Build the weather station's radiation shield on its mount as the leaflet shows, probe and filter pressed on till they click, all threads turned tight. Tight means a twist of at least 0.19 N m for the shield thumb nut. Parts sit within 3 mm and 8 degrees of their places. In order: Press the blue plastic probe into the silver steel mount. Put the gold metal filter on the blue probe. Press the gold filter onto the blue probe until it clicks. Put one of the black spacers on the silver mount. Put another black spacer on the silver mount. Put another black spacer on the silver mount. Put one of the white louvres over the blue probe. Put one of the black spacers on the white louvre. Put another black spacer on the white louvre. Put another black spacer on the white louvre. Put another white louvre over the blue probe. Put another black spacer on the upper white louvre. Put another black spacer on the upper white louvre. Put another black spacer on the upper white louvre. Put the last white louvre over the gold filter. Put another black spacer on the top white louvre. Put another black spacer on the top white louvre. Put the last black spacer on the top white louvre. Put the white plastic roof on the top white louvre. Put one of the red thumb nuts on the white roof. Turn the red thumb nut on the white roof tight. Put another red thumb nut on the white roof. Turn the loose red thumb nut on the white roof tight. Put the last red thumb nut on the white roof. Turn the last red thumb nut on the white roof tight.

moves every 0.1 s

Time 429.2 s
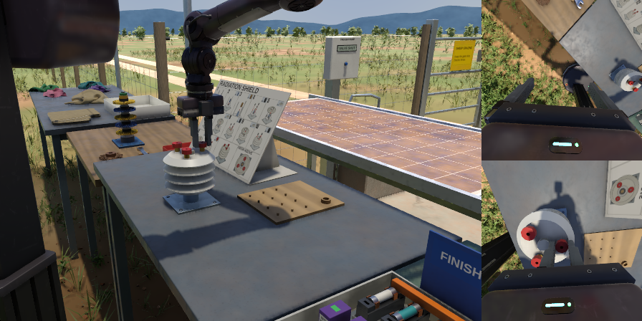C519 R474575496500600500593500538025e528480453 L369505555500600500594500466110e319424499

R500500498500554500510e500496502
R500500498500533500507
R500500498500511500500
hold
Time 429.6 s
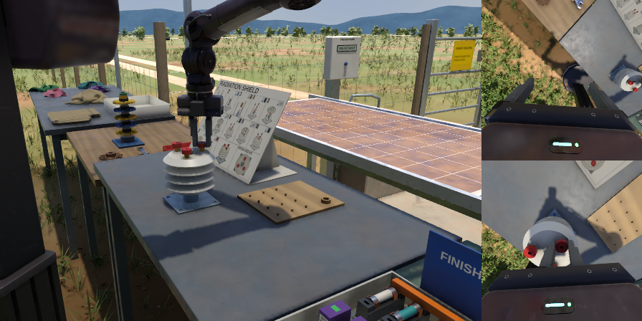C519 R474575496500600500599500487025e528480453 L368505555500600500594500466110e319424499

hold
hold
R500499500500496500500
R500499500500475500500
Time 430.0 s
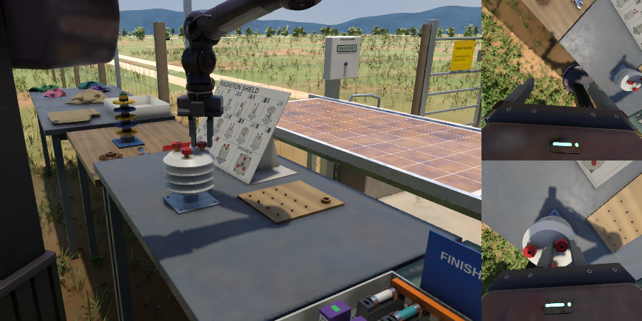C519 R474575496500600500599500489032e528479454 L369505555500600500594500466110e319424499

R500499499500453500500e500492503
R500499499500444500500
R500499499500442500500
R500500498500442500500e498490505
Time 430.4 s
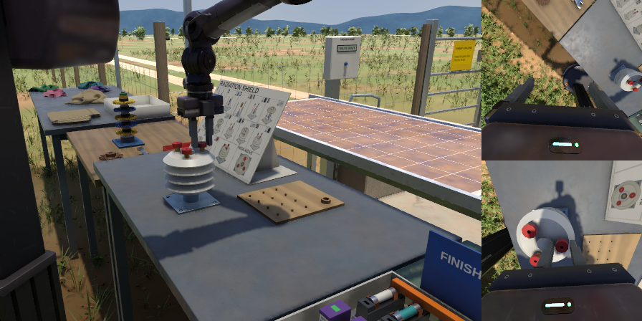C519 R474575496500600500577500563032e528477455 L369505555500600500594500466110e319424499

R500500498501442500500
R500499499501442500500
R500499499500442500500e498491506
R500499499500442500500
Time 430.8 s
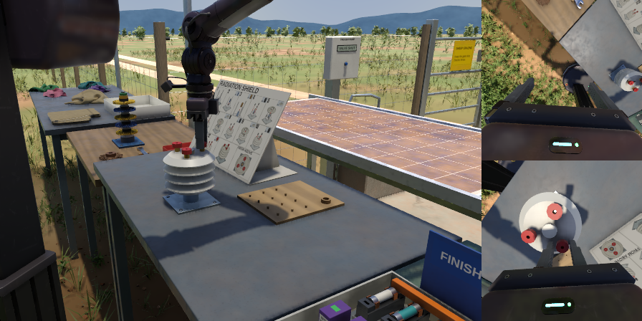C519 R474575496500600500500500600032e527472456 L369505555500600500594500466110e319424499

R500499499500442500500
R500500498500442500500e496489506
R500500499500442500500
R501499499500442500500
